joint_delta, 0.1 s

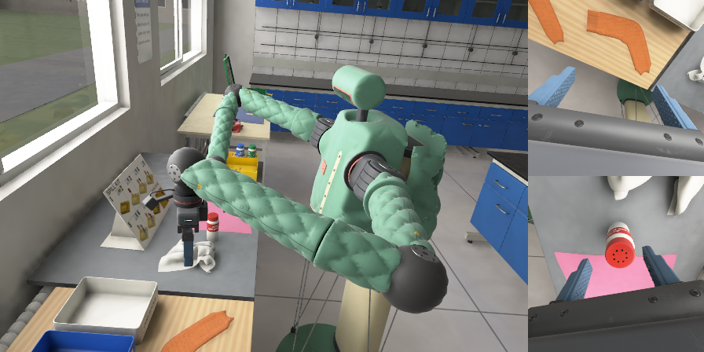R joints 104 52 -123 131 -98 68 -16, 562 -205 155, 0 0 -100, 100 8 0, 73. L joints 110 71 -95 112 100 -99 42, 675 443 435, 0 0 -100, 0 -100 0, 110. Torso joints 761. Base. Camera 673 1207 978, -20 -89 -42, -98 19 8

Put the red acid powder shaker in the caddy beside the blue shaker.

R499502499500499500499500 B500500500
